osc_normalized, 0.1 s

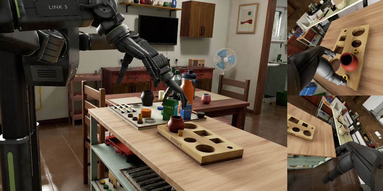R 361 -422 318, 0 1 -100, 98 -18 0, 81, tips 13 -10 103, 18 89 104, 3 90 105, -11 90 102, -24 88 86. L 559 -13 146, -11 -3 -99, -94 34 9, 76, tips 13 5 104, 20 -84 105, 6 -84 106, -8 -34 56, -17 -33 50. Base. Camera 307 -1086 426, 11 97 -21, 99 -10 4

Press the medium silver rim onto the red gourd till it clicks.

[0.000, 0.000, 0.000, 0.000, 0.000, 0.000, -1.00, 0.000, 0.000, 0.000, 0.000, 0.000, 0.000, 0.000, 0.000, 0.000, 0.000, 0.000, 0.000, 0.000, 0.000, 0.000, -0.060, 0.131, -0.039, 0.007, -0.023, -0.069, -1.00, 0.000, 0.000, 0.000, 0.000, -0.014, -0.003, 0.000, 0.000, 0.000, 0.000, 0.000, 0.000, 0.000, 0.000, 0.000, 0.000, 0.000, 0.000]
